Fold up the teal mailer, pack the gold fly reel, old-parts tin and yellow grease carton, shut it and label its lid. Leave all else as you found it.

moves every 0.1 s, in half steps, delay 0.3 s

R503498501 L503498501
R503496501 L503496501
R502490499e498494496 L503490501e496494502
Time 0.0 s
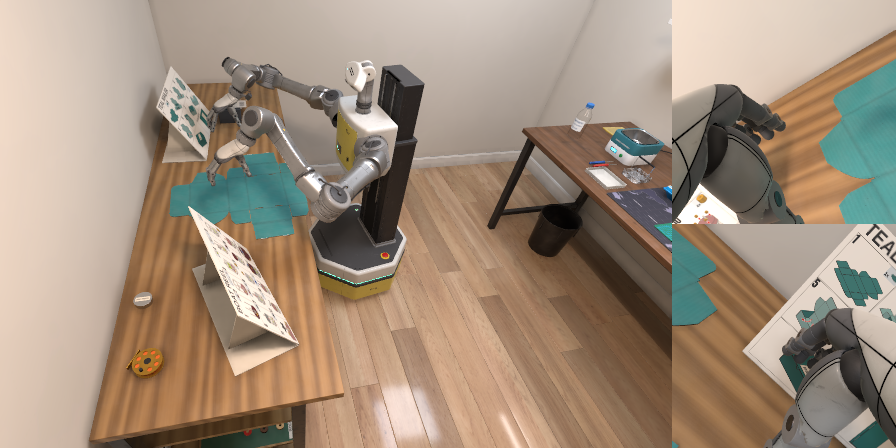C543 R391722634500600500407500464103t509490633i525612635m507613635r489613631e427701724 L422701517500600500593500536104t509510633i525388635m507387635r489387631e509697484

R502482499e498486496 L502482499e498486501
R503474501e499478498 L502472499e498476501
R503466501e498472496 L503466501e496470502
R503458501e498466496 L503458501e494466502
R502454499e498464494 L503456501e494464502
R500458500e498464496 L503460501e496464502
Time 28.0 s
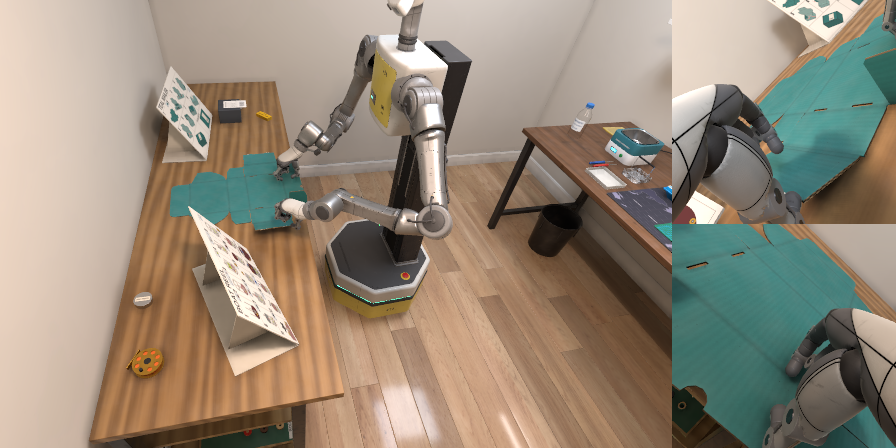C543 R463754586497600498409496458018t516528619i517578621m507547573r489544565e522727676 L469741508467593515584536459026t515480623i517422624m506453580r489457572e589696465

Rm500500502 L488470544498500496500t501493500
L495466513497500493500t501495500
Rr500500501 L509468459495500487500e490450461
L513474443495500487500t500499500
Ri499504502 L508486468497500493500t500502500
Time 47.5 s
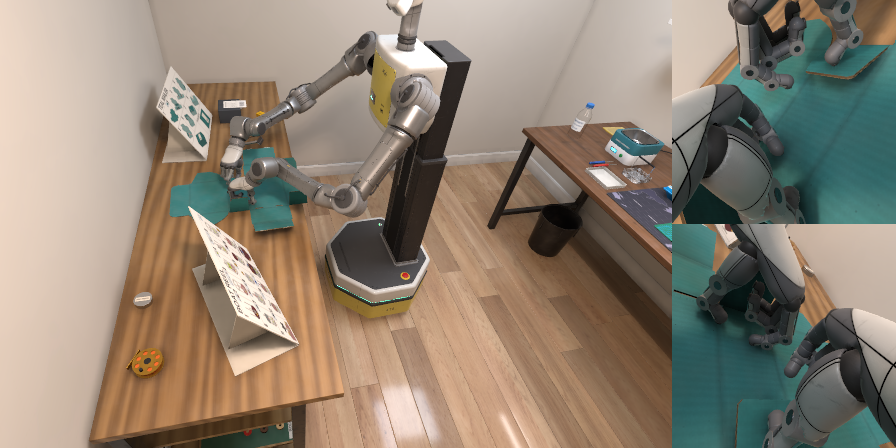C543 R409745568495598482473481406022t515524622i517578624m507547580r489544571e475699666 L421754545497600500597503477021t515477620i518426621m507453579r489457569e525705496

R490472533511466506500 L503492501
R492480532512468508500 L503480501
R494484531512468508500 L519474520500494500500t500501501
R494484531513468510500 L550478551500482500500i500499500m500500502r500500502
R497488523509474507500 L572488572500474500500t500501500
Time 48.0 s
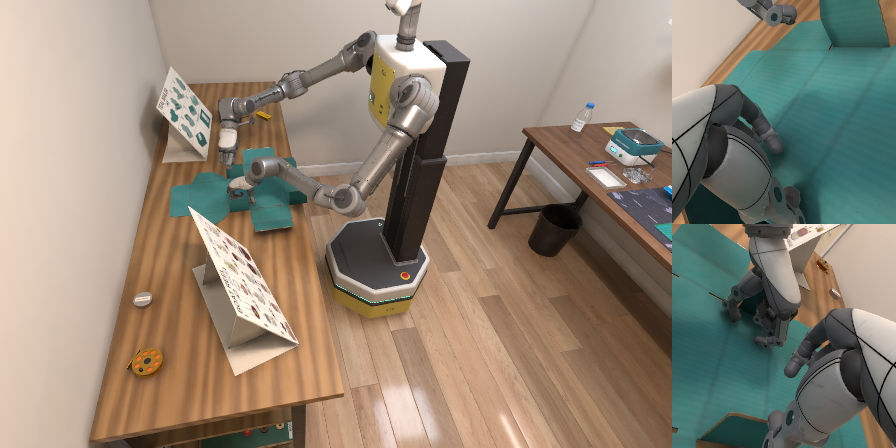C543 R407733578495599491501491400022t515524622i517578624m507547580r489544571e466686672 L421753545498600500597502477023t515477622i517422623m507453579r489457569e525705496

R498494512 L578496578498470501500m500500501
L576504577498472501500e533546562
L572512574500474500500e531540563
L554518555500480500500
L526522526499490498500
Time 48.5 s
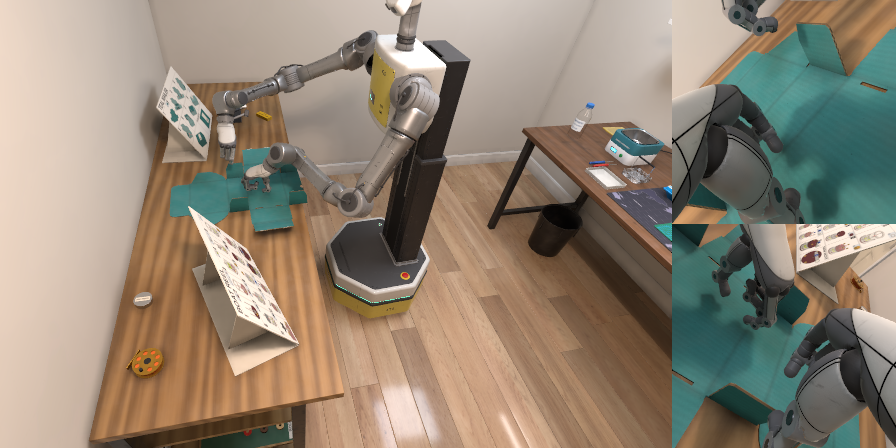C543 R405731584490599497522499402022t515524622i517578624m507547580r489544571e462679672 L436749560497600500600503497025t515478622i517421623m507453580r489457571e532714504

L509526505
L502528499
L502528499
Lt500499502i500499501
L502526499t500499503
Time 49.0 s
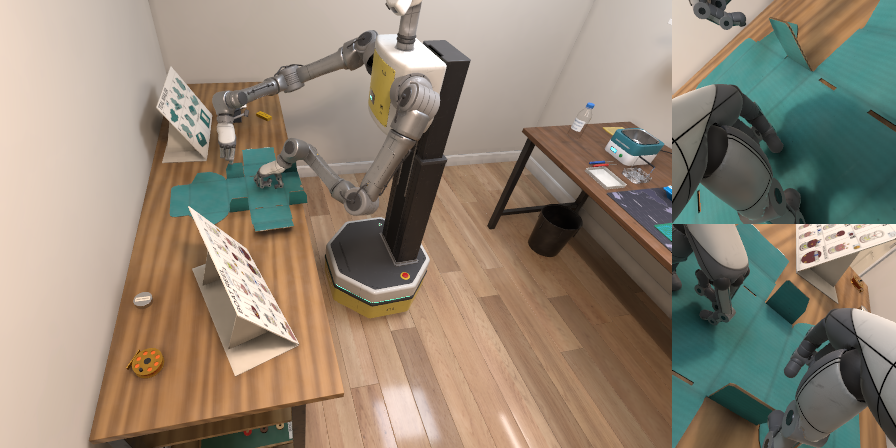C543 R405731584490599497522499402022t515524622i517578624m507547580r489544571e462679672 L445753569497600500600503508026t515479621i517421623m507453580r489457571e538720514

Lt500499504
Li500499503
hold
Lt500498505
R498500501
hold
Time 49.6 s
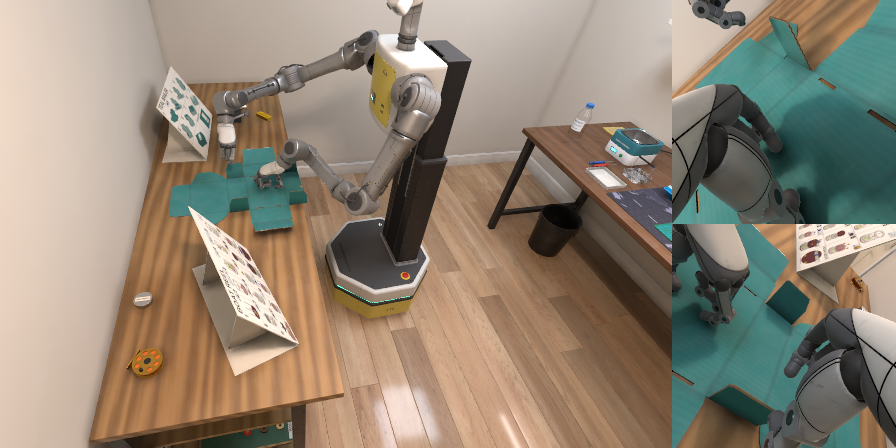C543 R405731584490599497522499402022t515524622i517578624m507547580r489544571e462679672 L445754569497600500600503508026t515479620i517421622m507453580r489457571e538720515

Li500498503
Lt500499505
hold
R500504500t500502500i500498500 Lt500498504i499497502
R496516502t501505500i500495500
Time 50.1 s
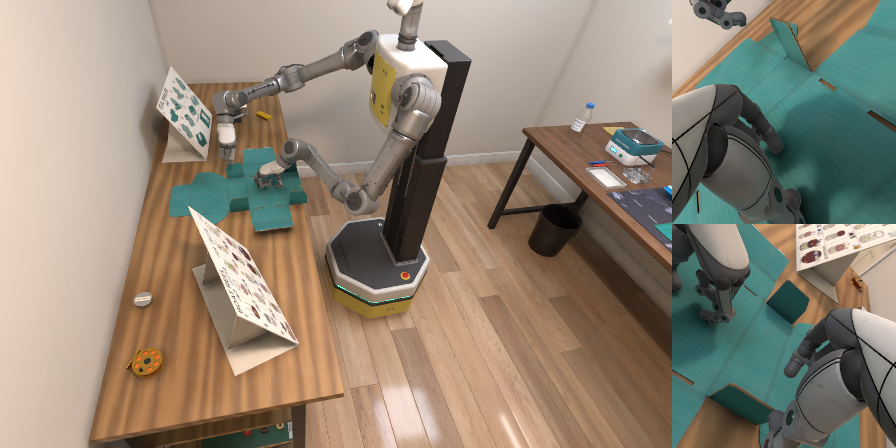C543 R405731584490599497522499402022t515524622i517578624m507547580r489544571e462679671 L445753569497600500600503508025t515479622i517421624m507453580r489457571e537720515

R493530505501498502500
R493538503t501505500i501495500
R494540500t501505500i501495500 Li500497501
R496536500t501505500i501495500
R497532499t501505500i500495500
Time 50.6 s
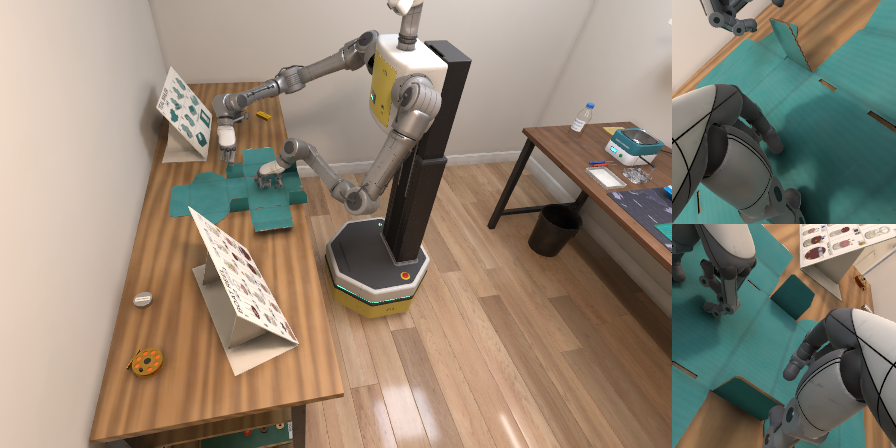C543 R404735584490599497523500403016t516528622i517573624m507547580r489544571e462680671 L445753569498600500600502508025t515478622i517421624m507453580r489457571e537720515

R497522499t501505500i500495500 Lt500499503
R497514499t501505500i500495500 Li500497501
R499506498t501504500i501495500
Rt501504500i501495500
R498500496t500499500i501495500 Li499496501
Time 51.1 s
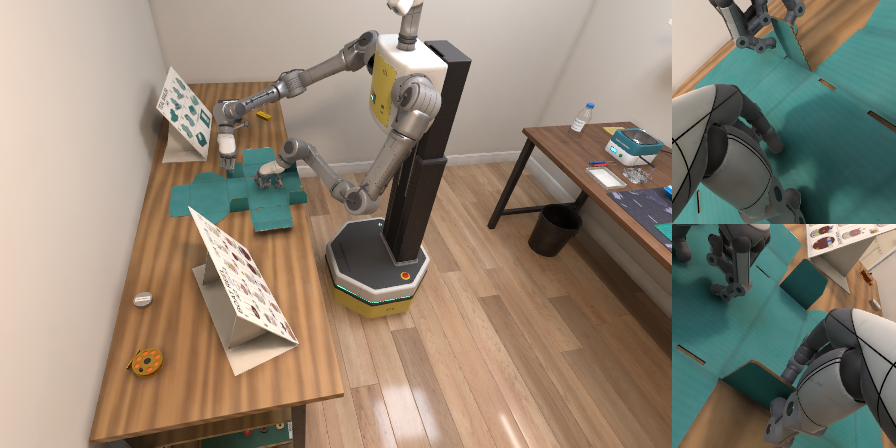C543 R403743584490599497523499403004t517536622i518566624m507547580r489544571e463684668 L445753569498600500600502508025t515478622i517421624m507453580r489457571e537720515

R498500496t500499500i500495500 Lt500499503
R500500496i500495500
R501500497t500504499i500497498m500500499 L502530499
R507496501497500512500t501513495i502490493m500500497r500500498
R515492505494500526500t502523490i504482487m500500496r500500497
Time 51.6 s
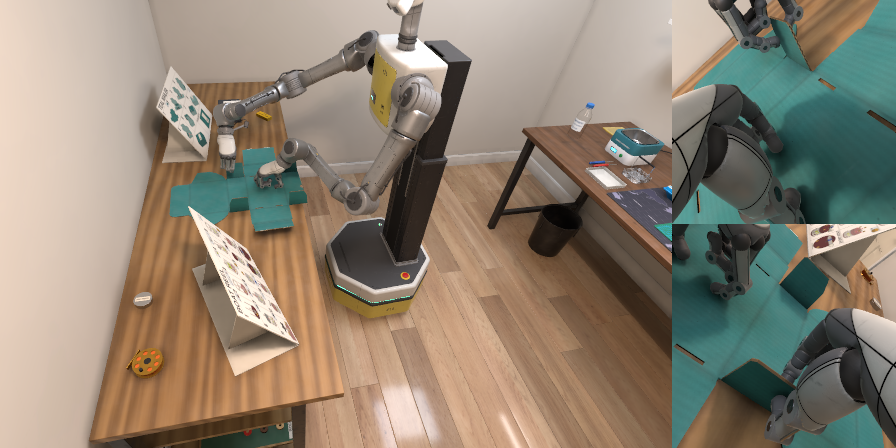C543 R403744584489599497523500403000t517537622i519559624m507547580r489544571e463684667 L445753569498600500600502508025t515478622i517420623m507453580r489457571e537720515

R520490507490500533500t503528486i505479485r500500497 Lt500499503
R522490506491500534500t503528486m500500497r500500497
R524492505491500534500t503528486m500500497r500500497
R524492505490500533500t503528486m500500497r500500497
R526494504490500533500t503528485i505479484m500500497r500501497
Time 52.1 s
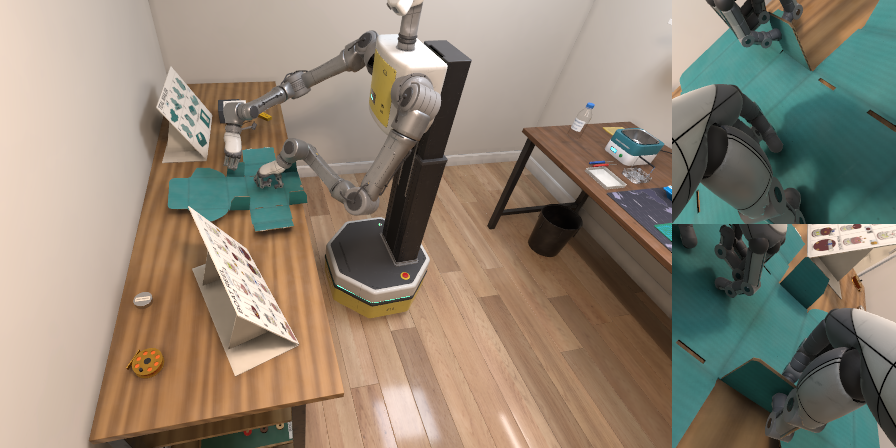C543 R405742584470595492523499403000t518540622i520554621m507548578r489544568e468688676 L445753569498600500600502508025t515478622i517420623m507453580r489457571e537720515

R526496506490500533500t503528485m500500497r500501497
R526500506490500533500t503528485m500500497r500501497
R527502508492500532500t503528485m500500497r500501497
R533506510495500519500t503528486m500500497 Li499496502
R537510510t503527486m500500497r500501498
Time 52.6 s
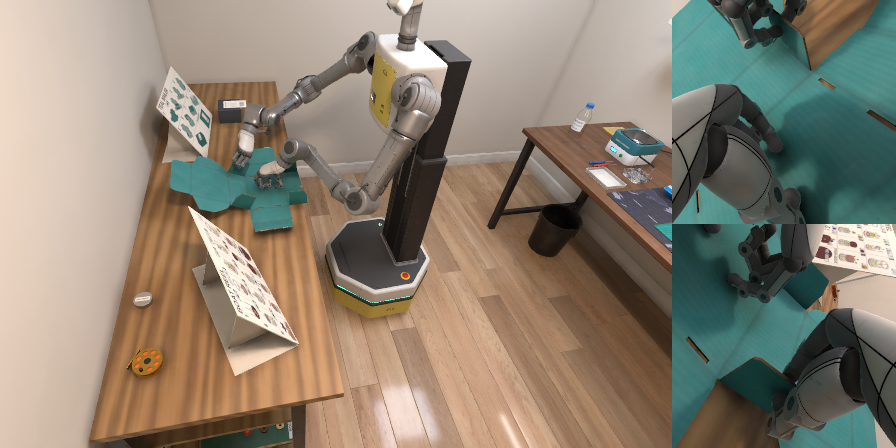C543 R410738585442580484524498403000t518540622i520554622m507549573r489545563e480697687 L445753569498600500600502508025t515478621i517420623m507453580r489457571e537720515

R540516512t503527485m500500497r500501499 Lt500499503
R540522512t503527485
R538526512t503527485
R533530512t503527486
R531534511t503527486
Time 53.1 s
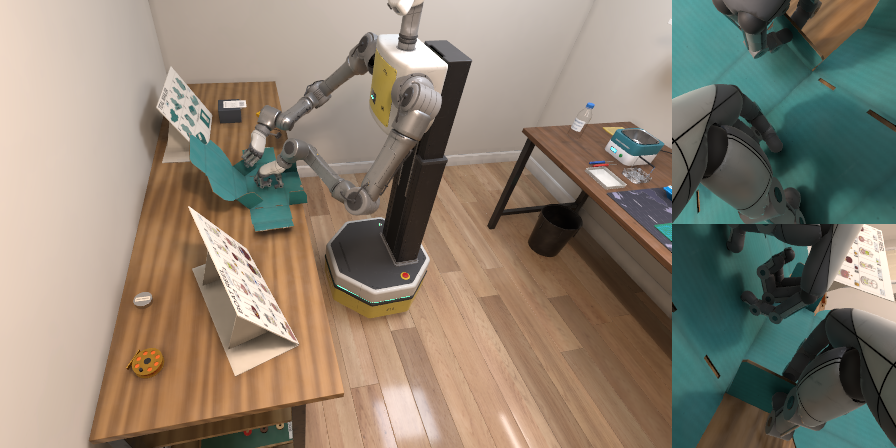C543 R419738587432571481524497403000t518541622i520554622m507549569r489546560e491705692 L445753569498600500600502508025t515478621i517420623m507453580r489457571e537720515

R525534509t503527486
R513526505t503527486 Li499497503
R503516503t503527486
Rt503527486
Rt503527486
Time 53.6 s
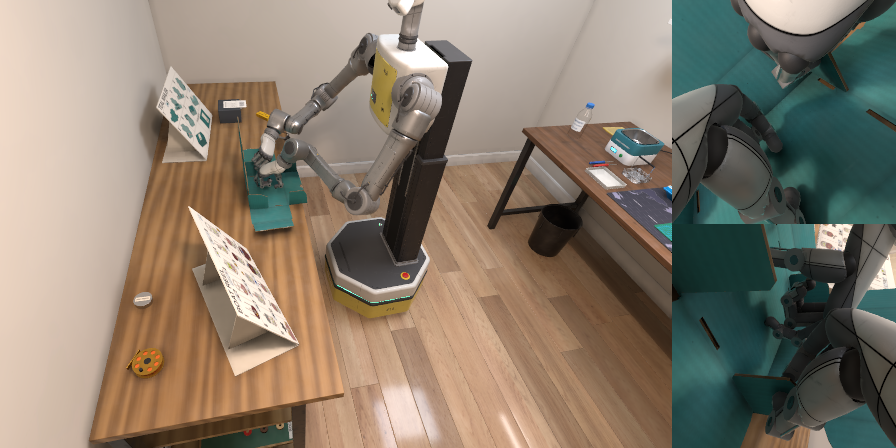C543 R427743589433571481524497403000t518541622i520554622m507549568r489546560e499709695 L445753569497600500600503508025t515477621i517420623m507453580r489457571e537720515

Rt503527486 Lt500500502i500495502
R501512502503502488500t503527486 Lt499501502i499495502
R500512500508500477500t503527486
R498512501508500473500t503527486i505478483 Li499495502
R498514501508500473500t503527486 Li499494502
R498514501508500473500t503527486 Lt499501503
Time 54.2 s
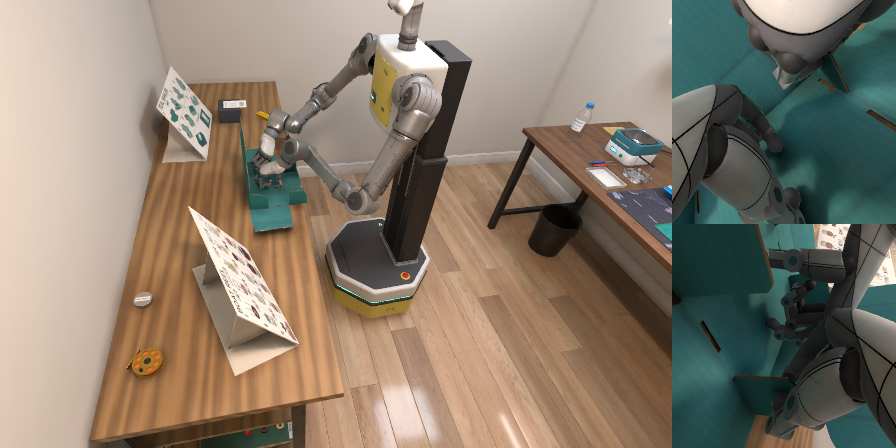C543 R427743589436575482523497403000t518541622i520554622m507549568r489546560e498709695 L445753569497600500600503508025t515478621i517420623m507453580r489457571e538720515

R498514501508500473500t503527487 L502526499t499502503
R500514500506500482500t503527487 L502514499i499494503
R500514500503500492500t503527487 L504496498i499493503
Rt503527486 L509466501t499503502
Rt503527486 L517434499e488492492
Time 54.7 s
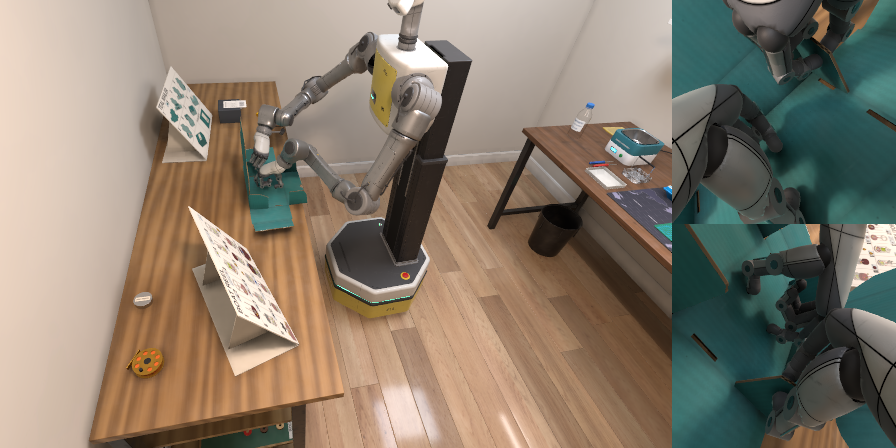C543 R427744589454588487523498403000t518541622i520554622m507549568r489546560e487701694 L445753569497600500600503508025t515478621i517420623m507453580r489457571e538720515

Rt503527487 L530414498t500500499i501504498e486490488
Rt503527487 L538412493498502501500i501505498e492490486
Rt503527487 L547424487491512504500e496488476
Rt503527487 L552442485483524505500t500500499i500502499e501486461
Rt503527487 L549468483476532506500e505482450
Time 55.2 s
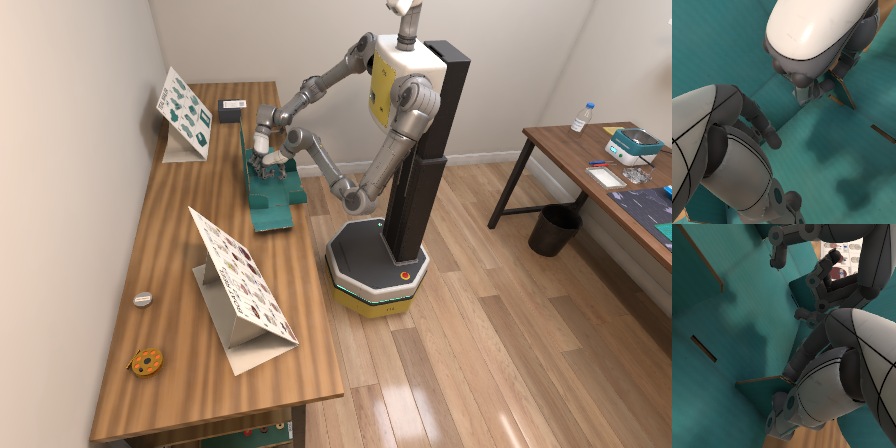C543 R427744589455589487523498403000t518541621i520554622m507549568r489546560e486700694 L450739569497600500600503508029t515480623i516416625m507453580r489457571e536720513

Rt503527487 L543490484473538507500e508480442
Rt503527487 L541502483472542510500
Rt503527487 L541504483472542510500
Rt503527487 L541502483473540507500
Rt503527487 L541502483473540507500
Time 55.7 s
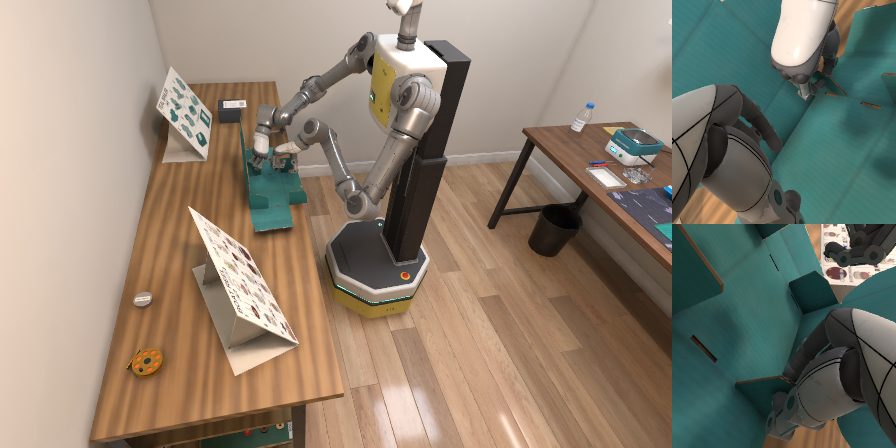C543 R427744589455589487523498403000t518541621i520554622m507549568r489546560e486700694 L462728565487598482598509480028t515480622i517419623m507453580r489457571e537716502

Rt503527487 L541504483473540509500
Rt503527487 L541504483473540509500
Rt503527487 L541504483473540509500e515462444
Rt503527487 L541504483473540509500e514460446
Rt503527487i505478483 L540504481472540510500e517460447
